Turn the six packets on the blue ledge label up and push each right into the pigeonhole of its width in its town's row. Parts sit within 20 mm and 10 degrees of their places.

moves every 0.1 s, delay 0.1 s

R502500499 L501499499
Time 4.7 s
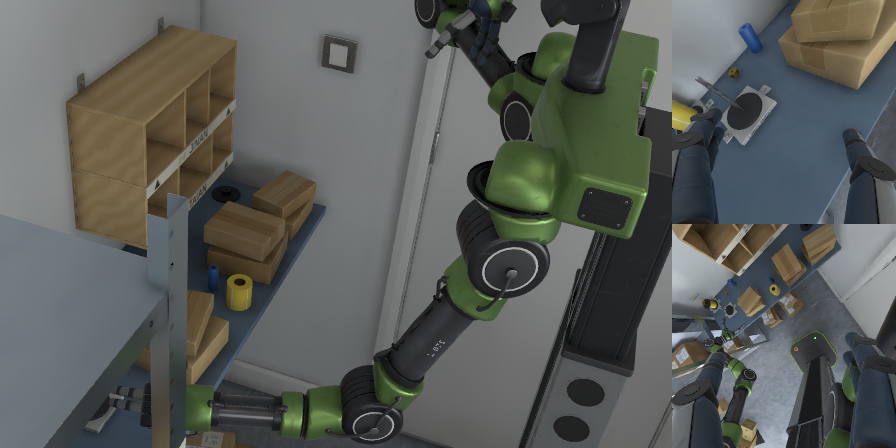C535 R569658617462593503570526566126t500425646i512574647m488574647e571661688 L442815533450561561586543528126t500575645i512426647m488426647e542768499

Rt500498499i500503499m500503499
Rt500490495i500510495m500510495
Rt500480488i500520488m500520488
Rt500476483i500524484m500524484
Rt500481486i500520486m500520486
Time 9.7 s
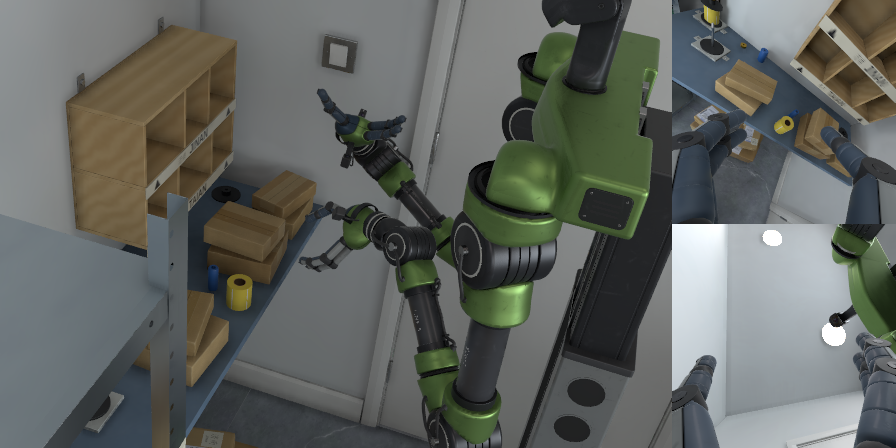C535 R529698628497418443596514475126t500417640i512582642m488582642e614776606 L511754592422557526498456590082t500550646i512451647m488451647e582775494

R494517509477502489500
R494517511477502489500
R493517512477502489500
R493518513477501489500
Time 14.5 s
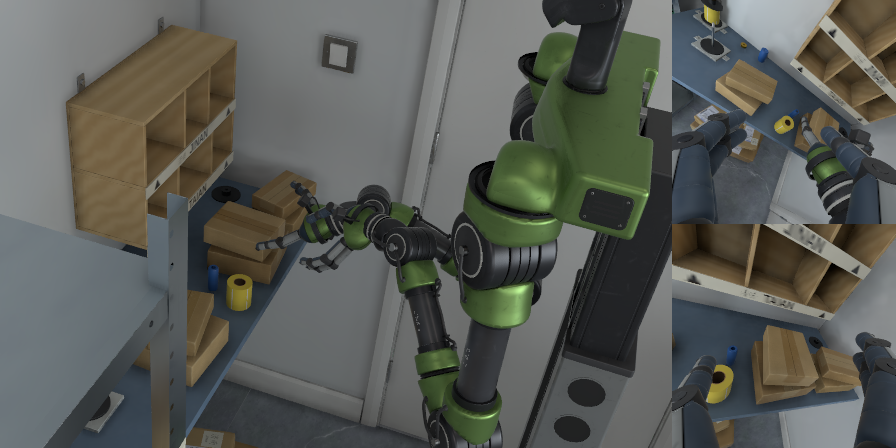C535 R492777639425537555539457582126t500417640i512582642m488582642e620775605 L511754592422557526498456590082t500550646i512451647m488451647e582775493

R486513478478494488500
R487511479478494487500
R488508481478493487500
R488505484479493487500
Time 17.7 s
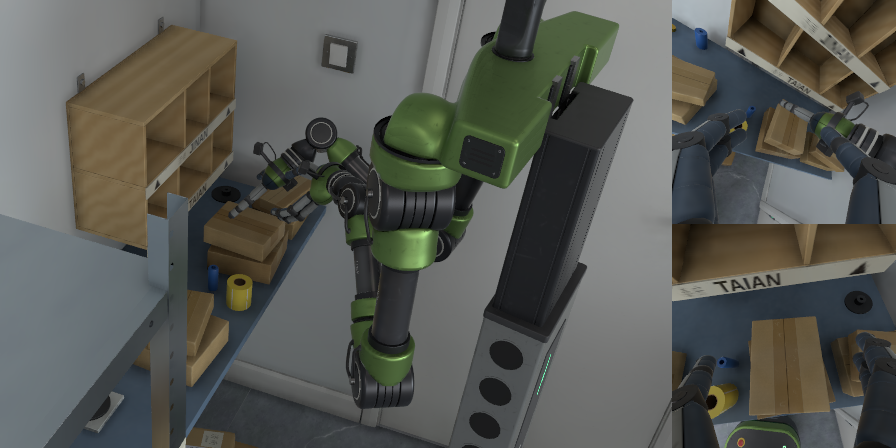C535 R474784671442578523535499594126t500417640i512582642m488582642e583774636 L497754632428557540514456589082t500550646i512451647m488451647e548775521

hold
hold
hold
R501504499e500505500 L501504499e500505500
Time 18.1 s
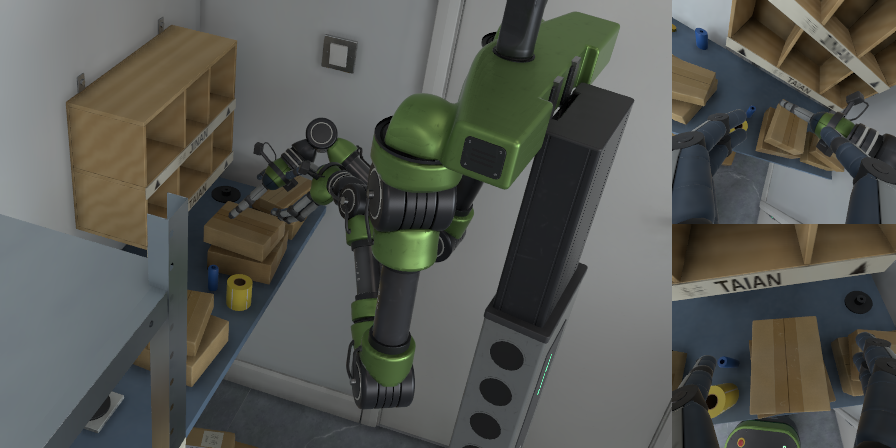C535 R474784671442578523535499594126t500417640i512582642m488582642e583774636 L496754632428557540514456589082t500550646i512451647m488451647e548775521

R501510499e500511500 L502510499e500511500
R501514499e500515500 L501514499e500515500
R501511499e499512500 L501511499e500512501
hold
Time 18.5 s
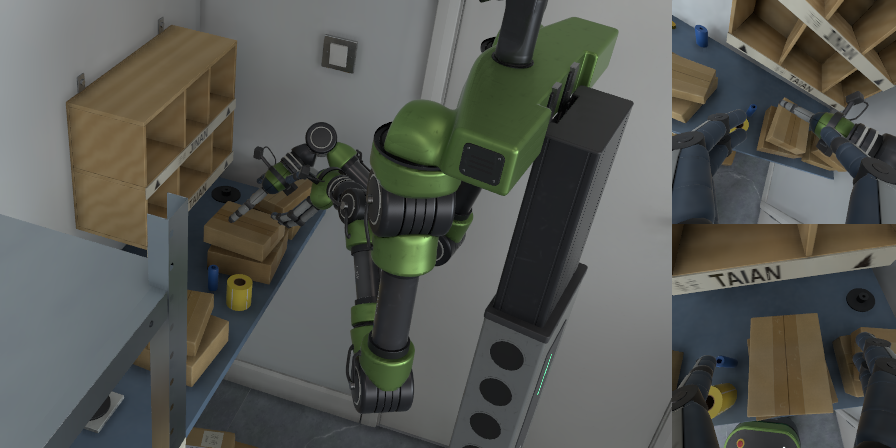C535 R474788671442578523535499594126t500417640i512582642m488582642e583777636 L497758631428557540514456589082t500550646i512451647m488451647e548779521

hold
hold
R501504500i500499500m500499500 L502504499
R501509500i500498501m500498501 L502508498
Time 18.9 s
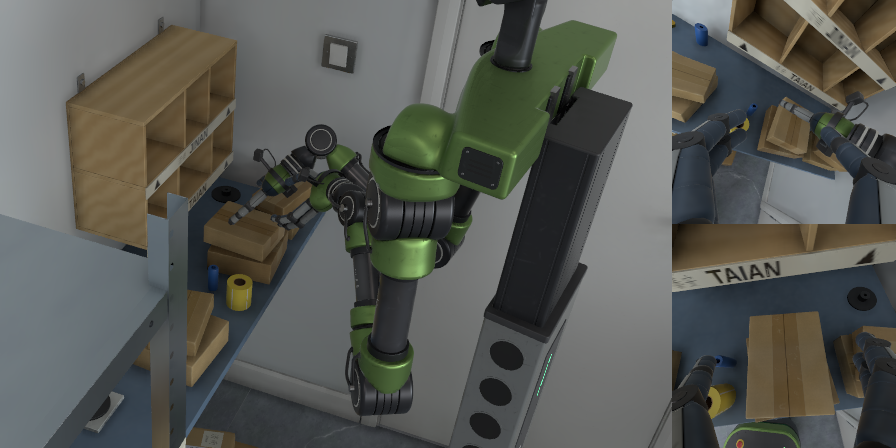C535 R474789671442578523535499594126t500417640i512582642m488582642e583778636 L497759631428557540514456589082t500550646i512451647m488451647e548780521

R500518501t500504502i500494502m500494502 L502511498
R498525502t500500501i500499500m500499500 L502511497
R494531503500501500500t500506503i500495502m500495502 L502508498
R491534504t500512505i500492504m500492504 L501505498
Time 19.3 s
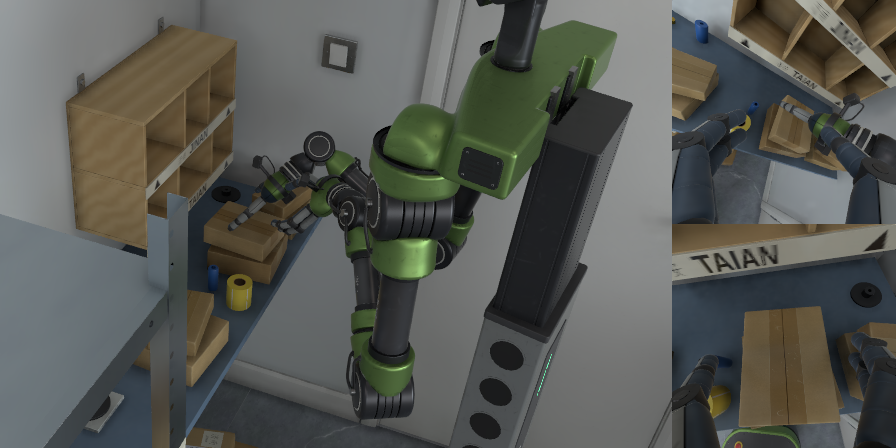C535 R473796671442578523535499594126t500419642i512578643m488578643e584778635 L497762631428557540514456589082t500550646i512451647m488451647e548779518

R489532504t500499499i500503499m500503499
R489527503
R492520502
R495513501
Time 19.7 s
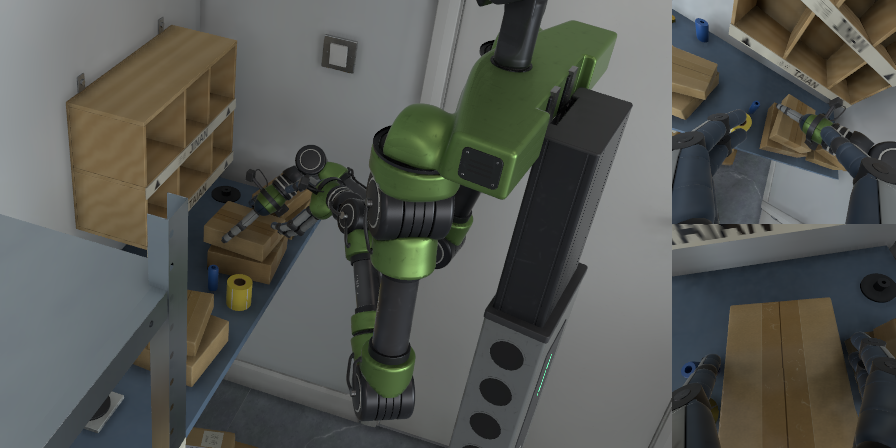C535 R470806673442578523536499593126t500419641i512580643m488580643e583778636 L497763631428557540514456589082t500550646i512451647m488451647e549779518

hold
R499502500
hold
hold
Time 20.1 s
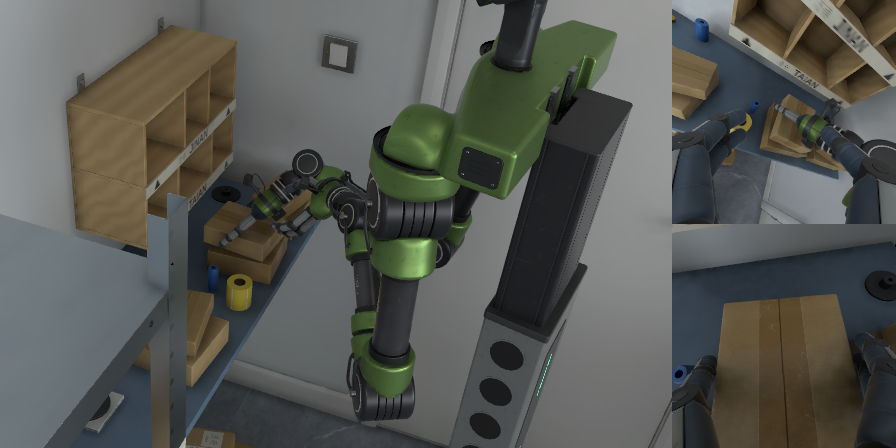C535 R469808673442578523536499593126t500418641i512581642m488581642e583778636 L497763631428557540514456589082t500550646i512451647m488451647e549779518

hold
Rt500506504i500493504m500493504
Rt500509504i500489504m500489504
Rt500498499i500489504m500501500
R501500500i500490502
Rt500498499m500503499
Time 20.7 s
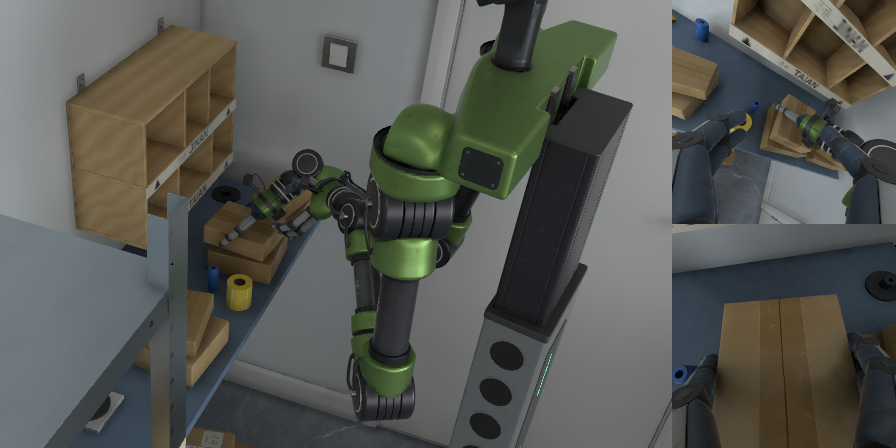C535 R469807673442578523536499593126t500419642i512571646m488579643e583778636 L497763631428557540514456589082t500550646i512451647m488451647e549779518

Rt500513506i500492503m500490504
Rt500527509i500483504m500480506
Rt500537509i500474505m500474507
R501498500i500472505m500479506 L502499505
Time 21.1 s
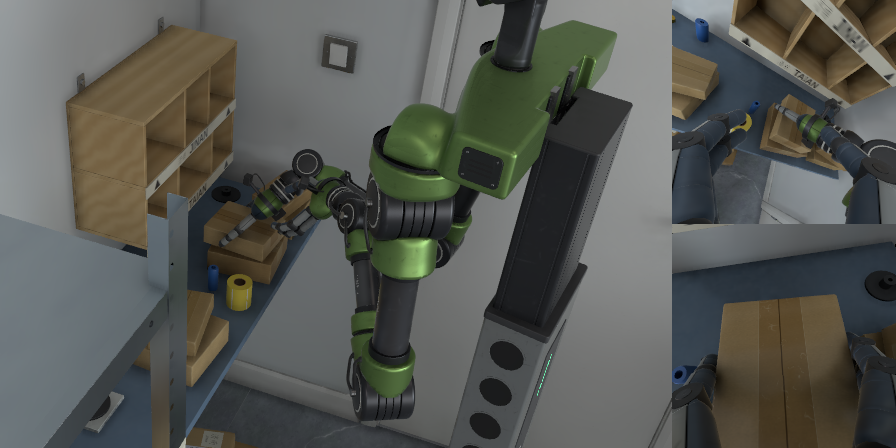C535 R469807673442578523536499593126t500423644i512568647m488574645e583778636 L497763631428557540514456589082t500550646i512451647m488451647e549779518

R501495500t500531507i500470505 L504500516
R501488500499500501500m500480506 L506500526500501500500
R501478499497501501500i500468504 L508500532
R502472497493502500500 L507499527
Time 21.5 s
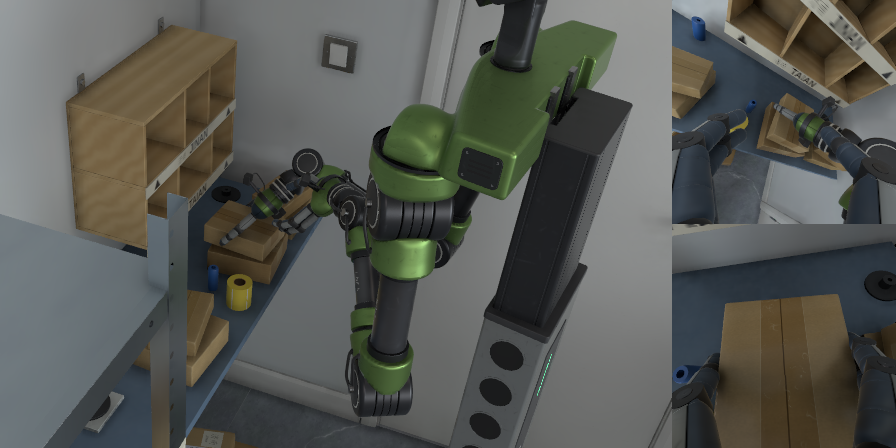C535 R469806673442578523536500593126t500426644i512569647m488574645e583778636 L498763636428557540515456589082t500550646i512451647m488451647e547780524

R503471494489504499500 L505499517
R504474492484506498500
R505479490480508498500
R505482490478509498500
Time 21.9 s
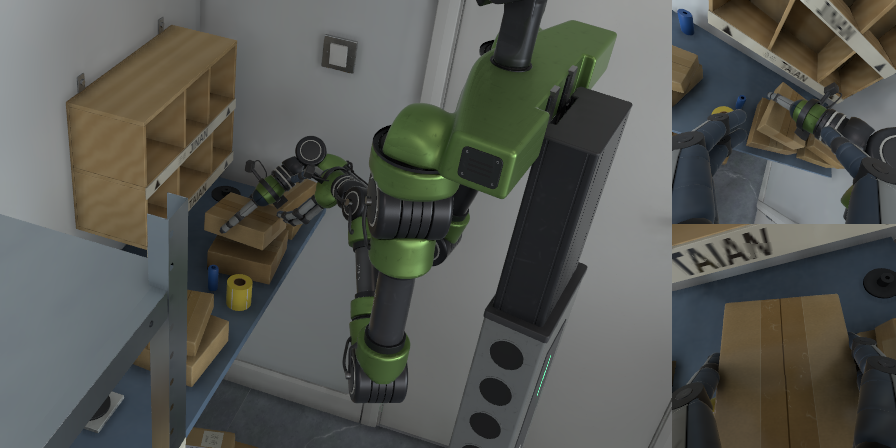C535 R470797671443581515541512591126t500426644i512569647m488574645e581777638 L499763642428557540515456589082t500550646i512451647m488451647e547780529

R505484490477509497500
R505485490476509497500
R506485489476509498500
R506485489476509498500
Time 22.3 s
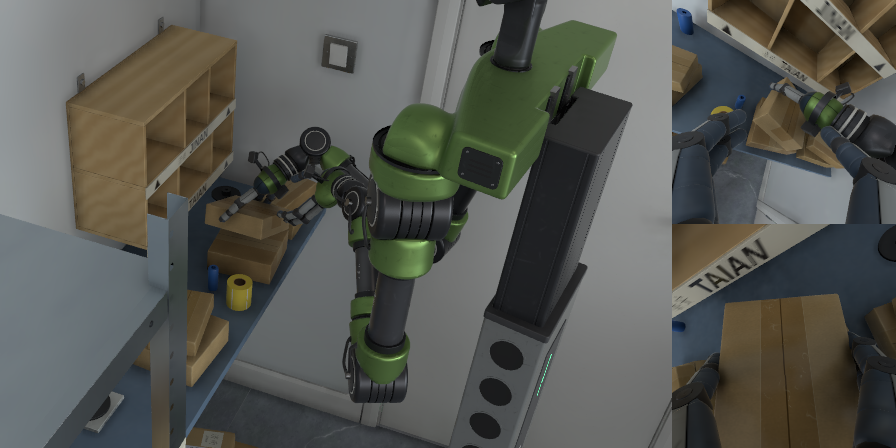C535 R471793668446584499550534580126t500426644i512569647m488574645e581777639 L499763642428557540515456589082t500550646i512451647m488451647e547780529

R506485489476509498500
R506486489476509498500
R506486489476509497500
R506486490476509497500
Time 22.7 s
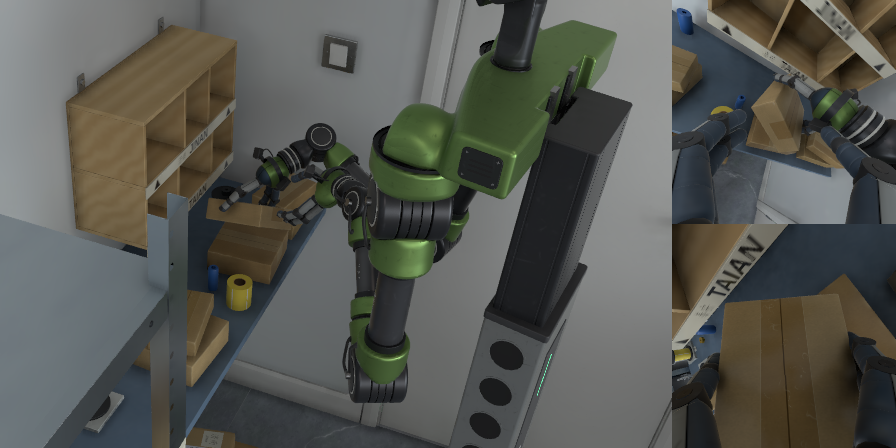C535 R473788664446582481558552562126t500426644i512569647m488574645e582777639 L499763642428557540515456589082t500550646i512451647m488451647e547780529

R506486489476509498500
R506487489477509498500
R505487490478508498500
R505488491481507498500
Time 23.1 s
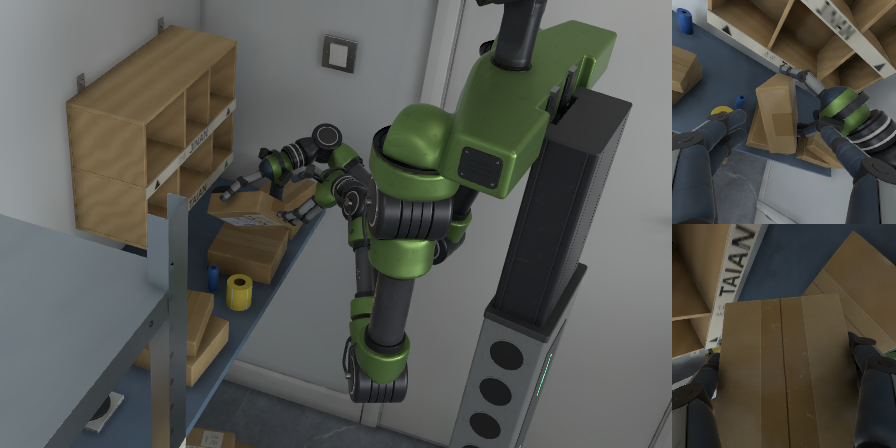C535 R474784660445576465565565540126t500426644i512569647m488574645e584778638 L499763642428557540515456589082t500550646i512451647m488451647e547780529

R504491493485505499500
R503494495490504499500t500528506i500467504m500480506
hold
hold
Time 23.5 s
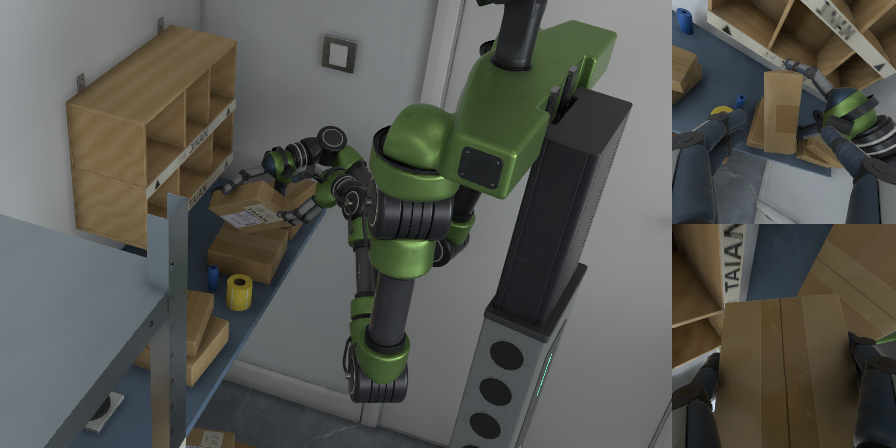C535 R475781658444570457568569525126t500426644i512569647m488574645e586778637 L499763642428557540515456589082t500550646i512451647m488451647e547780529

R501498499499500500500
hold
hold
L496503500t500497500i500503500m500503500
L490508502501501500500t500489500i500511500m500511500
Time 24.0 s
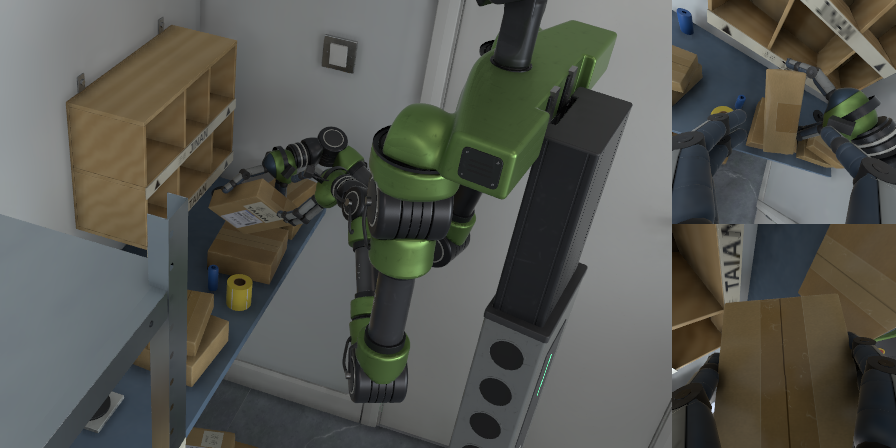C535 R475781658443570456568570524126t500426644i512569647m488574645e586778637 L499763642428557540515456589082t500550646i512451647m488451647e547780529

L481515506i500511500m500511500
L474521510501502500500t500489500i500511500m500511500
L471522512t500488500i500512500m500512500
L472521512501501500500t500488500i500512500m500512500
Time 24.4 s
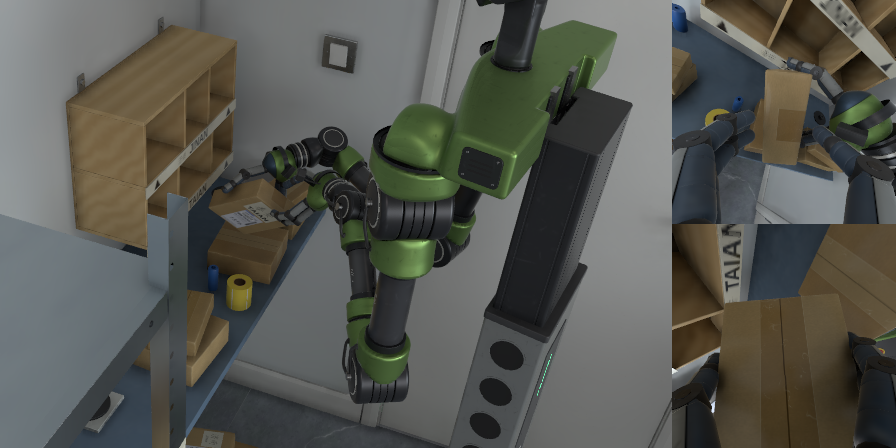C535 R475781658443570456568570524126t500426644i512569647m488574645e586778637 L493768645429557542516455588058t500538646i512463647m488463647e547780529

L479516510t500488500i500512500m500512500
Ri500466505m500481506 L486510506t500493498i500504499m500504499
L493506503t500482493i500513496m500513496
Lt500471488i500522493m500523493
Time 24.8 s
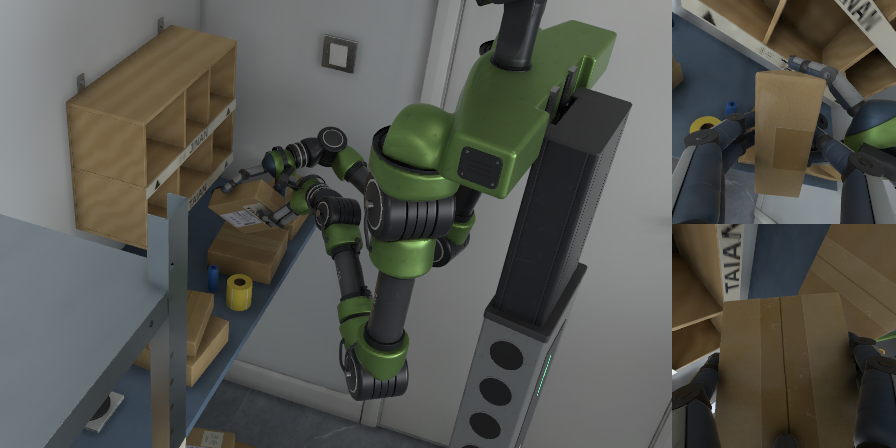C535 R475781659443570456568570524126t500427644i512569647m488574645e585778637 L487773648429557542517455588046t500531646i512468647m488468647e546780531

Lt500472489i500524492m500525492
Lt500472490i500527492m500527492
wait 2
Rt500513504i500482504m500491503
Rt500501500i500500501m500500501
R503497499t500499500i500501500m500501500
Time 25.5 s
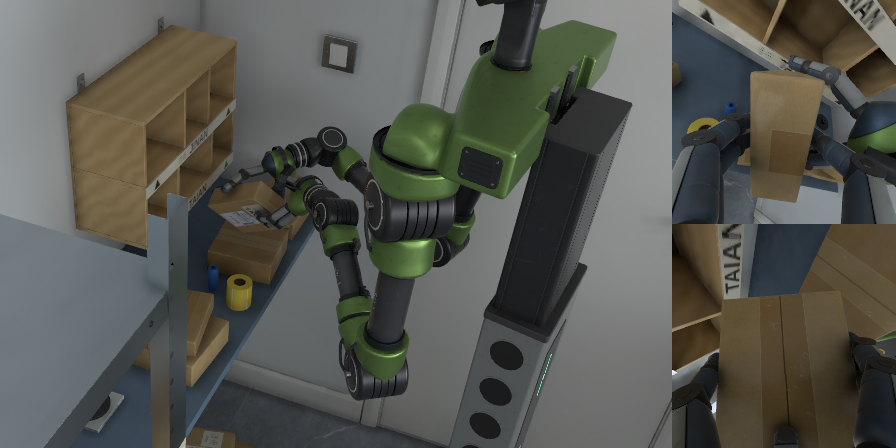C535 R475781658443570456568570524126t500426644i512570647m488574645e585778637 L486773648429557543517455588044t500529644i512468646m488468647e546780531

R504496501t500498500i500502500m500502500
R506491507t500497500i500502500m500502500 L500499501498501501500
R510487515500501500500t500494498i500506497m500505498 L501498501496501503500
R514485526500504499500t500496499i500506497m500503499 L501495501491503506500
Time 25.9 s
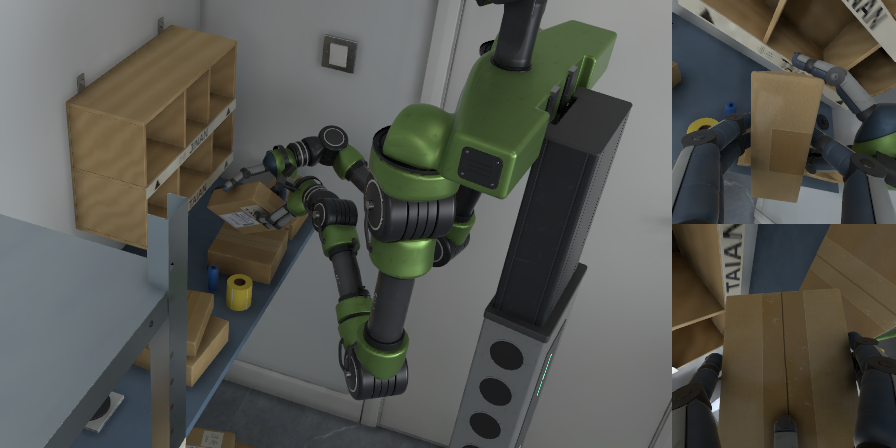C535 R476780660443570456568570523126t500423643i512575646m488578644e585778638 L486774649429557542517456588044t500529644i512468647m488468647e546780532

R518488536500508499500m500501500 L501493501487504509500
R520496544499514498500i500502500m500499501 L500491502483505512500
R520505549499519497500t500501500m500498501 L500492502481506513500
R520513551499522496500i500499501 L500492502479506514500
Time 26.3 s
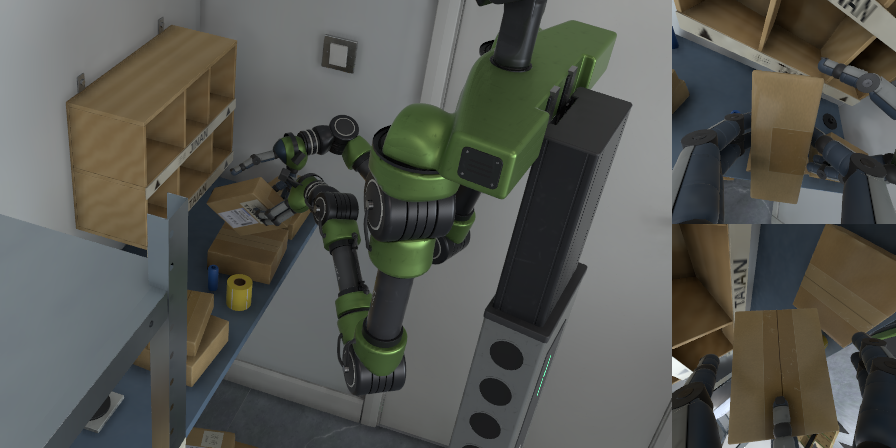C535 R482777672440570461570569516126t500419643i512580644m488580644e587778639 L485772649425555537525472593044t500529644i512469647m488468646e545780536

R520517553499524496500t500501500 L500492502479506514500
R520518553499525496500i500499500 L500492502479506514500
R519519553499526496500 L499492502479506513500
R518518550500525496500 L499492502479506513500
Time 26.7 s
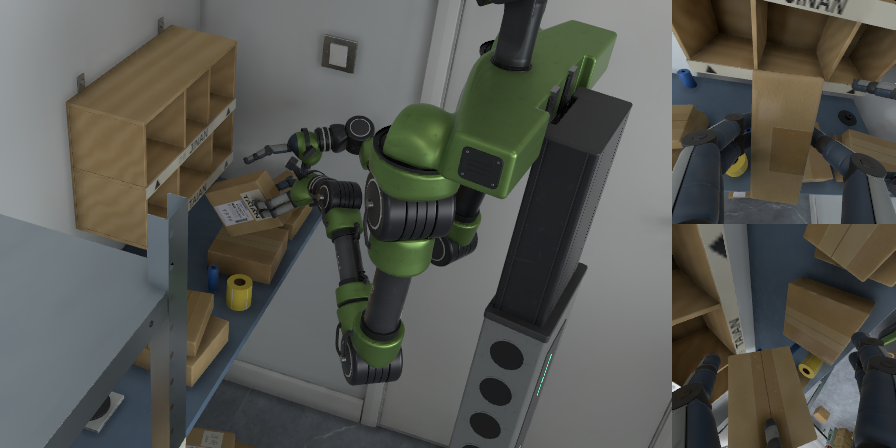C535 R488782689435572476575566495126t500421643i512578644m488579644e591779638 L485770650419550530534499594044t500529644i512469647m488468646e543779542

R517516546500523497500 L499492502479506513500
R514513537500518497500 L500492502479506514500
R510509527500513498500 L500492502479506514500
R506505515500508499500 L499492501479505514500
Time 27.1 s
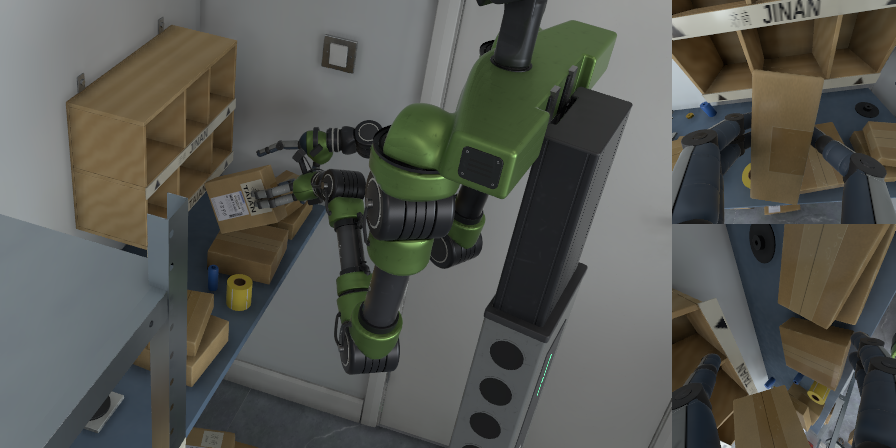C535 R494788704434574491574563476126t500421643i512578644m488579644e593779637 L484768651413543524538526589044t500529644i512469647m488468646e543778547

L499492501480505514500
L499492501479506513500
L499492501479506513500
R501499499 L499492501479506513500
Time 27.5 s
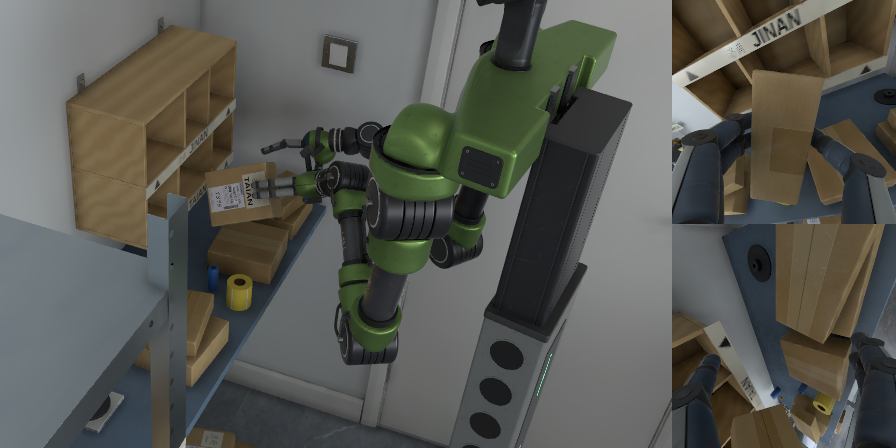C535 R495789707434575495573563472126t500421643i512578644m488579644e593779637 L484765652408534521537552577044t500529644i512469647m488468646e542777552

L499493501479505514500
L499493502479506514500
L499493502479506514500
L499493501479506514500
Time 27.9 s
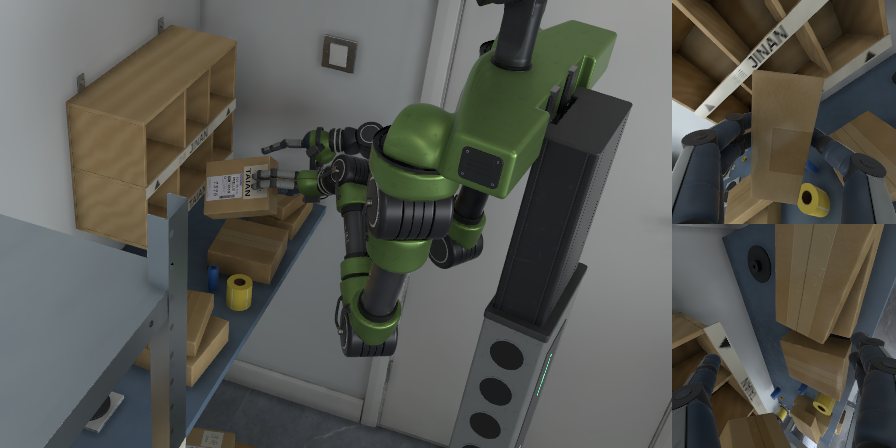C535 R495789708434575495573563472126t500421643i512578644m488579644e593779637 L483763653405524520532574560044t500529644i512469647m488468646e542776556

L499492501480505514500
L499492500480505514500
L499493501479505514500
L499493501479506514500
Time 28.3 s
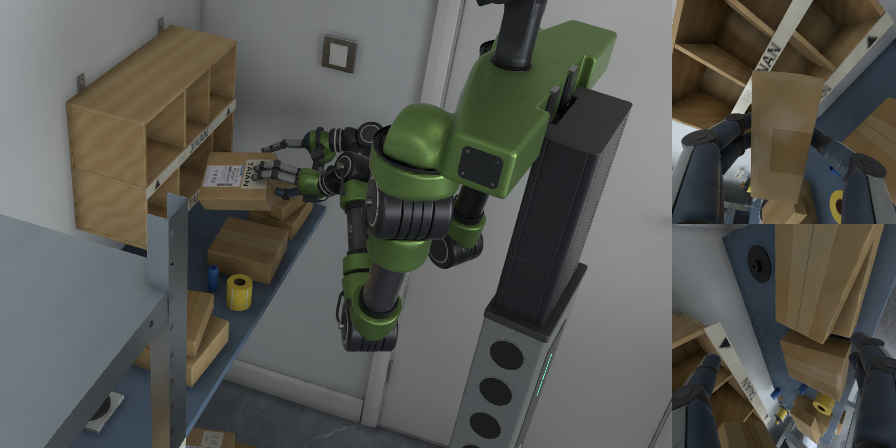C535 R495789708434575495573563472126t500421643i512578644m488579644e593779637 L482761654403513522521590539044t500529644i512469647m488468646e543776558

L499493501479506514500
L499492500479506513500
L499492500480505513500
L499494500483504511500
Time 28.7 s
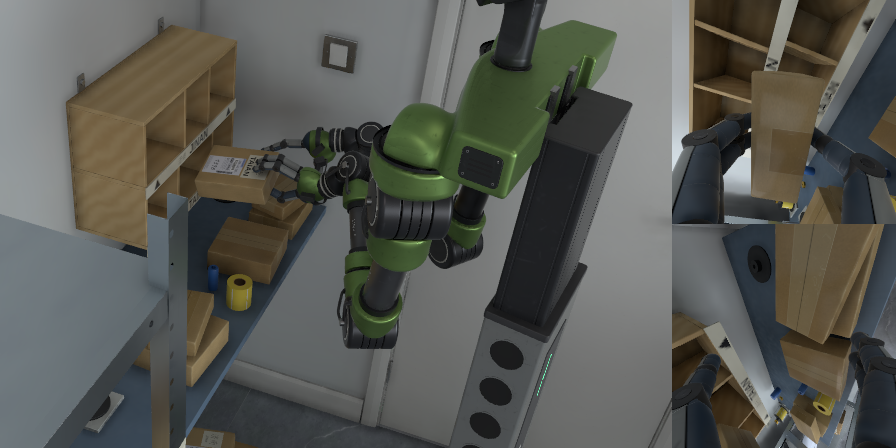C535 R495789708434575495573563472126t500421643i512578644m488579644e593779637 L482759654404504527508598515044t500529644i512469647m488468647e543775559

L499495500487503509500
L500496499492502506500
hold
hold
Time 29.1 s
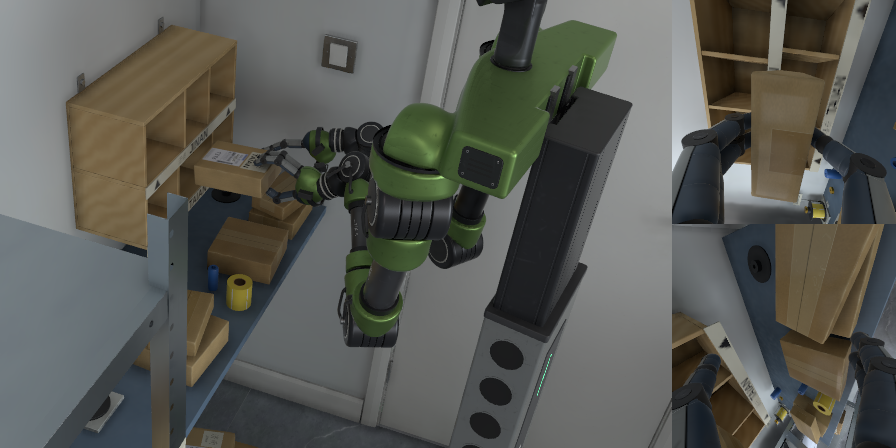C535 R495789708434575495573563472126t500421643i512578644m488579644e593779637 L481757655405499530499600501044t500529644i512469647m488468647e543775559

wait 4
R500499498 L500498498
hold
hold
hold
R500499500501501498500t500501501i500496502m500495502 L498503489501500501500
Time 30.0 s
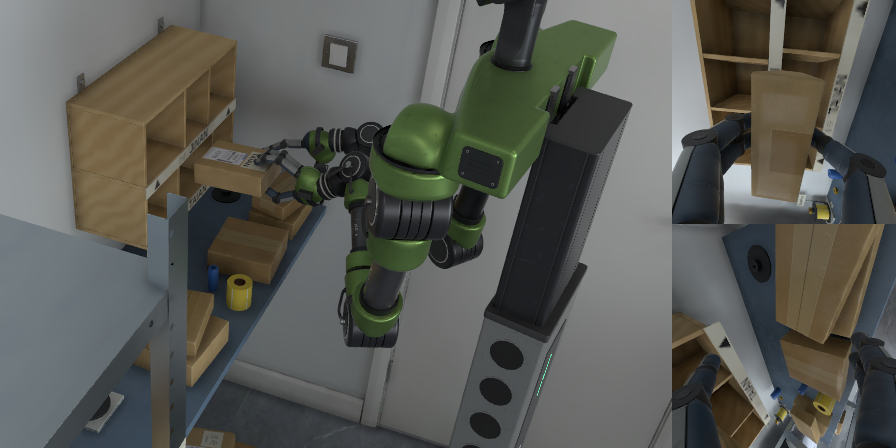C535 R495789707434575495573563472126t500421643i512578644m488579644e593779637 L481757655405499530499600500044t500529644i512469647m488468647e543775559

R500500502502503495500t500508503i500495503 L495509479
R500501504503504490500i500495502 L490518463501500502500
R499502506504506486500t500503502i500495501m500497501 L486525449502500503500
R499503509505508482500t500503501i500498500m500496501 L484529440502500503500
